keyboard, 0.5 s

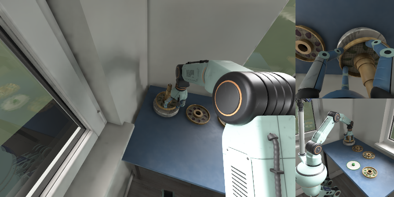R 177 581 460, 0 100 0, -73 0 69, 77, tips 0 -11 148, 54 35 146, -55 35 147. Base. Camera 1437, 0 75 66, 100 0 0

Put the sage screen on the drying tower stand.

> x13 thumb 0 -23 3 index -20 -5 2 middle 21 -3 2
